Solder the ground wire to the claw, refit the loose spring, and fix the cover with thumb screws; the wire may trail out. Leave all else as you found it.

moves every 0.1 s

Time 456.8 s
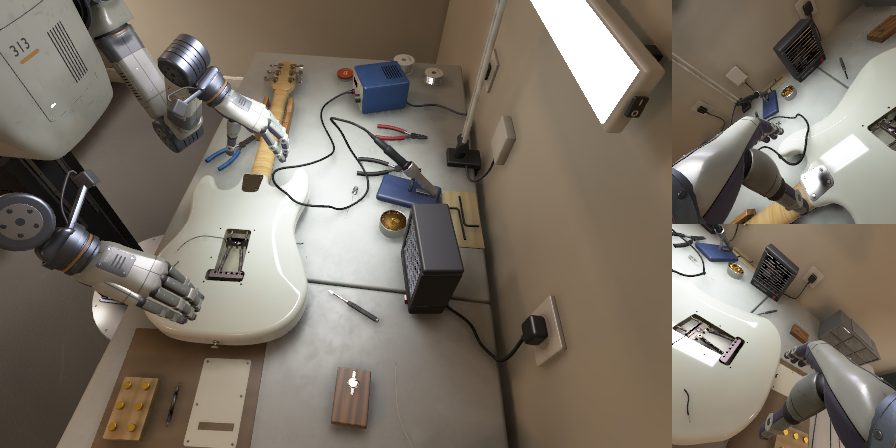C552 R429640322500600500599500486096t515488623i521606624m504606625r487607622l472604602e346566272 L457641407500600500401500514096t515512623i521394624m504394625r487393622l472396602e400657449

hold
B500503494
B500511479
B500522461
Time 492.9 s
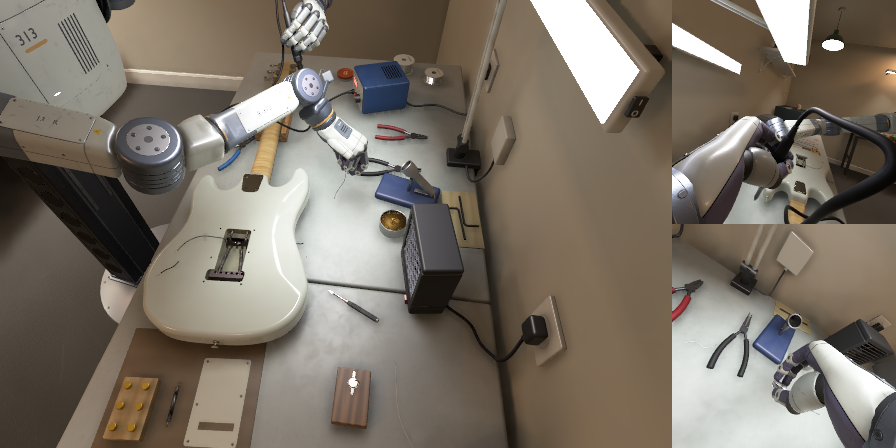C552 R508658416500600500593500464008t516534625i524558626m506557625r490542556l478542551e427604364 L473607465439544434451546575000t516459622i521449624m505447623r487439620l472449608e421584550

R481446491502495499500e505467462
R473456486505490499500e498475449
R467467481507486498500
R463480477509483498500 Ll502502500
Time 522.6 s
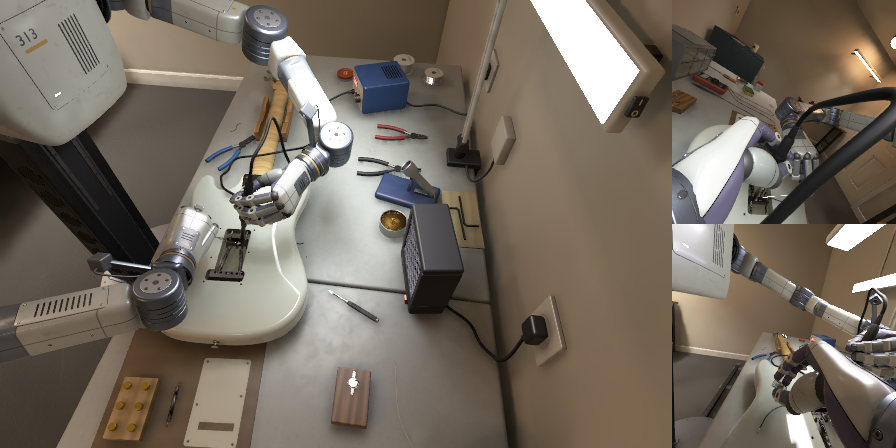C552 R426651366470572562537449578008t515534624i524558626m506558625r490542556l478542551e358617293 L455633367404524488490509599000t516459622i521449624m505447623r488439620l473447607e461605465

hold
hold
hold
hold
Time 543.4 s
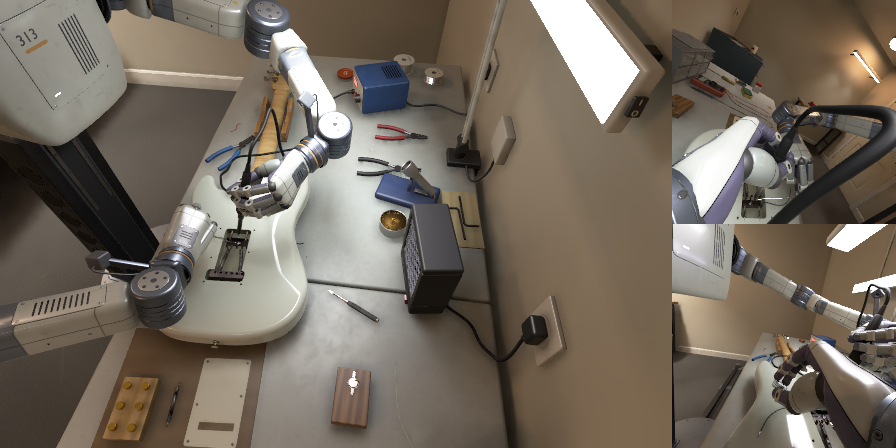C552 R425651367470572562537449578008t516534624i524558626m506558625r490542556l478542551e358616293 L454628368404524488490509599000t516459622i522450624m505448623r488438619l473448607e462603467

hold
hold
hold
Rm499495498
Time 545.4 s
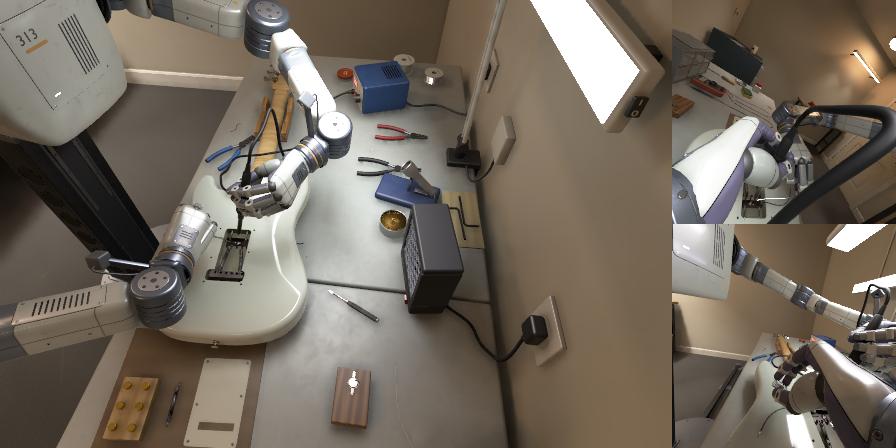C552 R425651367470572562537449578009t515534624i524558626m506558625r490542556l478542551e358616293 L454628368404524488490509599000t516459622i522450624m505448623r488438619l473448607e462603467

hold
hold
hold
hold
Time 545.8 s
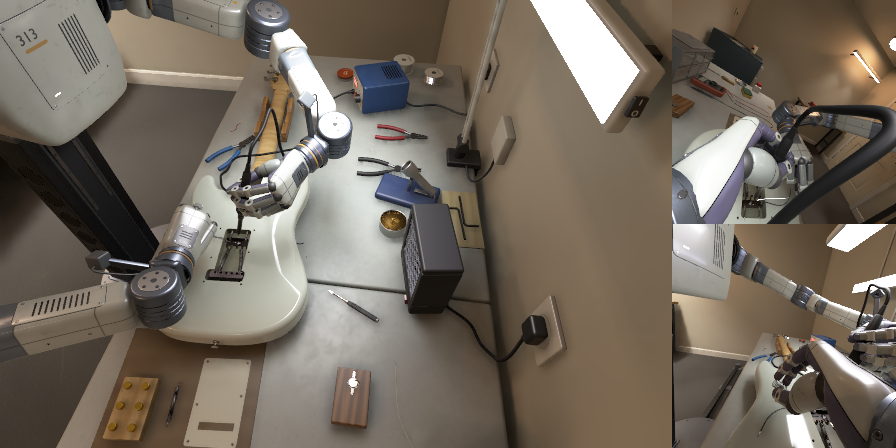C552 R425651367470572562537449578009t515534624i524558626m506558625r490542556l478542551e358616293 L454628368404524488490509599000t516459622i522450624m505448623r488438619l473448607e462603467

hold
hold
hold
hold
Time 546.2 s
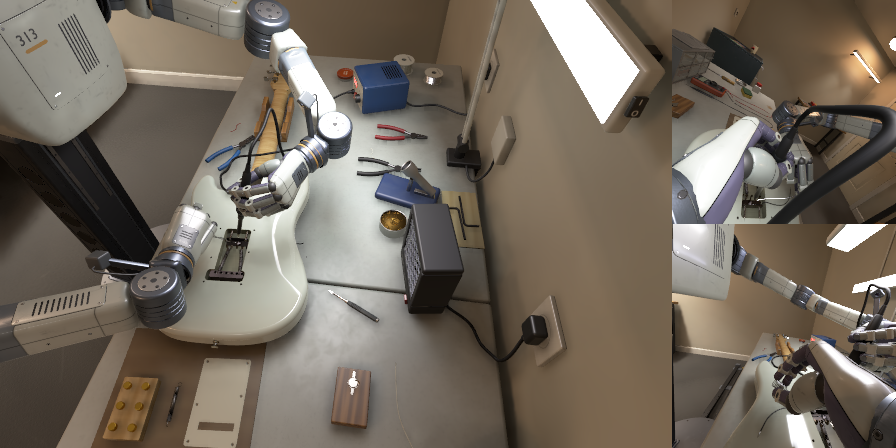C552 R425651367470572562537449578009t515534624i524558626m506558625r490542556l478542551e358616293 L454628368404524488490509599000t516459622i522450624m505448623r488438619l473448607e462603467

hold
hold
hold
hold
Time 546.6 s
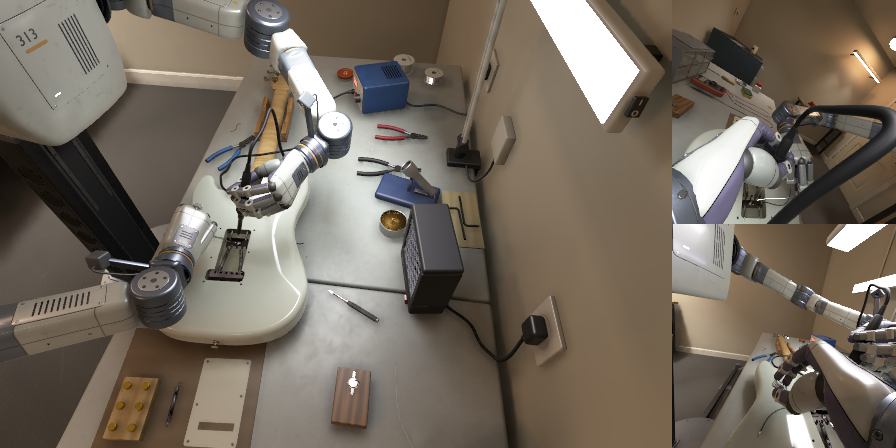C552 R425651367470572562537449578009t515534624i524558626m506558625r490542556l478542551e358616293 L454628368404524488490509599000t516459622i522450624m505448623r488438619l473448607e462603467

hold
hold
hold
hold
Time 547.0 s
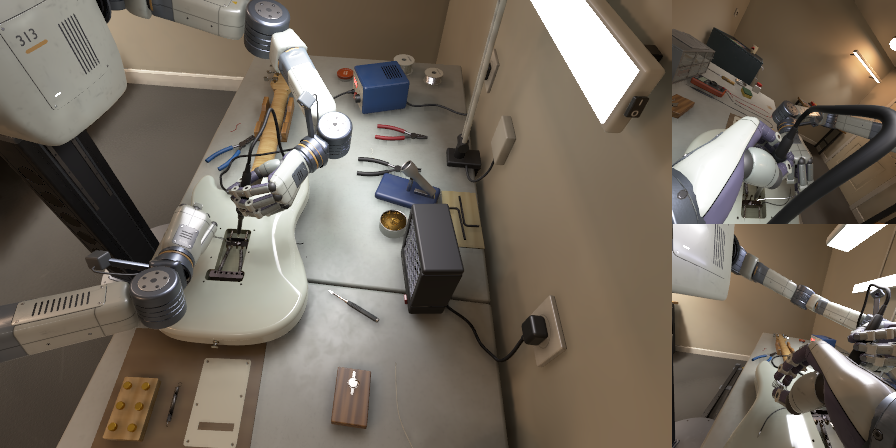C552 R425651367470572562537449578009t515534624i524558626m506558625r490542556l478542551e358616293 L454628368404524488490509599000t516459622i522450624m505448623r488438619l473448607e462603467

hold
hold
hold
hold
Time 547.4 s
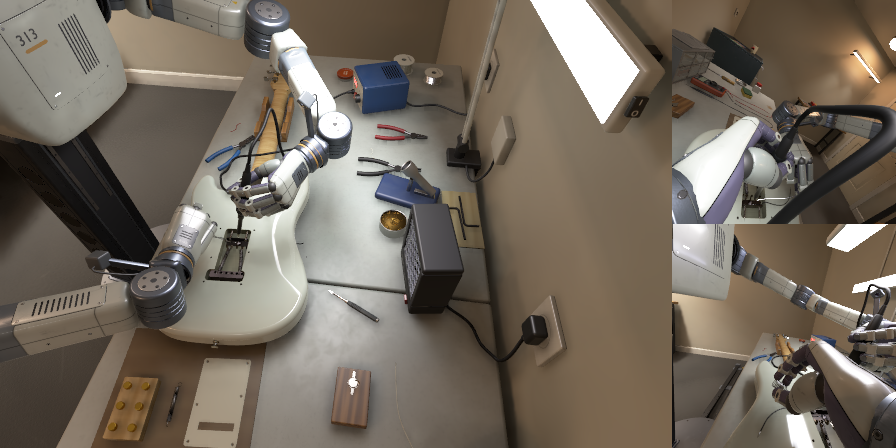C552 R425651367470572562537449578009t515534624i524558626m506558625r490542556l478542551e358616293 L454628368404524488490509599000t516459622i522450624m505448623r488438619l473448607e462603467

hold
hold
hold
hold
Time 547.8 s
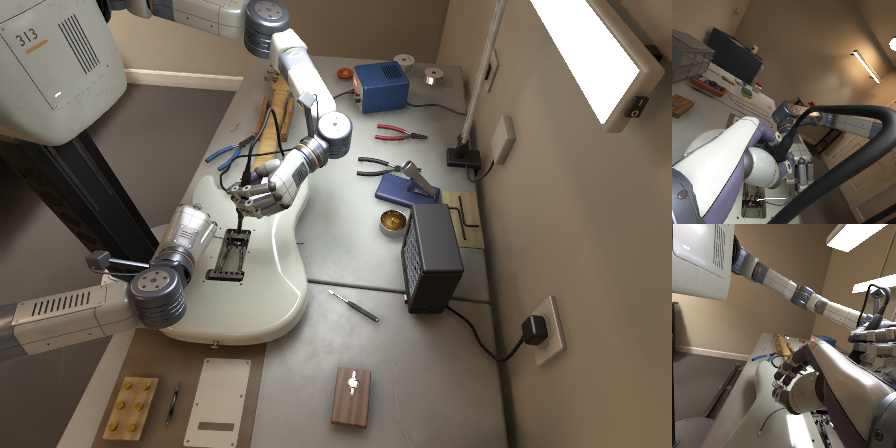C552 R425651367470572562537449578009t515534624i524558626m506558625r490542556l478542551e358616293 L454628368404524488490509599000t516459622i522450624m505448623r488438619l473448607e462603467

hold
hold
hold
hold
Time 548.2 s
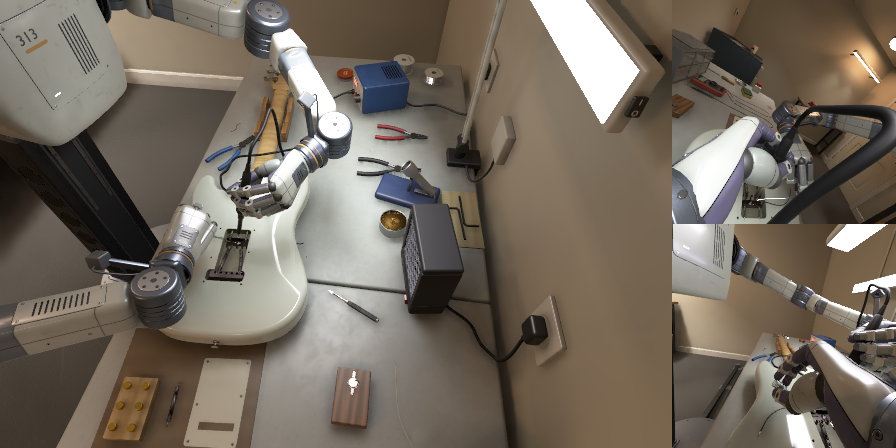C552 R425651367470572562537449578009t515534624i524558626m506558625r490542556l478542551e358616293 L454628368404524488490509599000t516459622i522450624m505448623r488438619l473448607e462603467

hold
Lm500510493r500506498
hold
Lm501509494
